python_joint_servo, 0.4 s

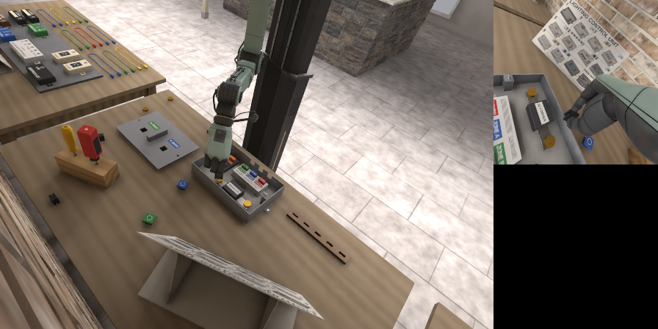R joints -45 -11 114 3 -62 -6, 363 327 113, 5 3 -100, 64 77 6, 2, tips 20 40 148, 23 70 150, 8 54 76, -13 51 67. Torso joints 831. Base. Camera 728 876 835, -47 -53 -71, -84 51 17
arm.servo_j([-0.793, -0.198, 1.985, 0.050, -1.085, -0.099])
arm.gripper.move(0.002)
arm.move_thumb(0.020, 0.040, 0.148)
arm.move_index(0.023, 0.070, 0.150)
arm.move_middle(0.008, 0.054, 0.076)
arm.move_ring(-0.013, 0.051, 0.067)
torso.move(0.831)
base.move(0.000, 0.000, 0.000)

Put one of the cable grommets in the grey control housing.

arm.servo_j([-1.118, -0.265, 2.038, -0.336, -1.147, 0.502])
arm.gripper.move(0.000)
arm.move_thumb(0.024, 0.064, 0.140)
arm.move_index(0.025, 0.049, 0.142)
arm.move_middle(0.008, 0.053, 0.076)
